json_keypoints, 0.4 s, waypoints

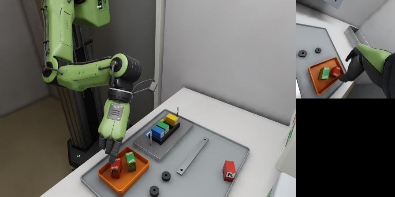R 486 -520 116, -16 -5 -99, 29 -96 0, 35, tips 15 13 124, 14 81 125, 6 44 74, -10 40 66. Camera 713 -828 537, -33 76 -56, 92 39 0
{"arm": {"points": [504.7, -514.4, 234.5, 478.1, -494.1, 116.1, 493.8, -546.8, 116.3], "thumb": [14.9, 12.6, 124.4], "index": [14.5, 81.4, 125.5], "middle": [6.0, 43.6, 74.0], "ring": [-9.9, 40.0, 65.7]}}

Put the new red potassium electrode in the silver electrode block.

{"arm": {"points": [504.5, -515.0, 237.2, 477.2, -493.8, 118.9, 493.4, -547.4, 118.9], "thumb": [14.7, 12.2, 124.4], "index": [14.5, 81.6, 125.5], "middle": [6.3, 43.9, 73.7], "ring": [-9.9, 40.0, 65.8]}}
